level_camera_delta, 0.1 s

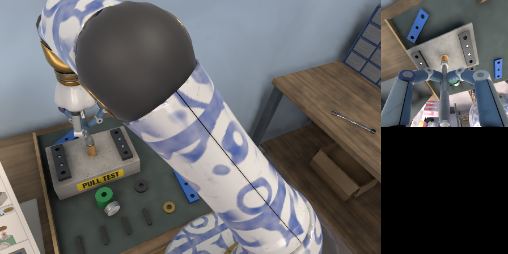R -200 497 437, 1 100 -1, 92 -1 -39, 8, tips 0 -12 132, 10 6 133, -11 6 133. Base. Camera 1453, 8 73 68, 99 -11 0

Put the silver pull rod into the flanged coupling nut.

R500501500500464500503t500498500i502501500m500501499
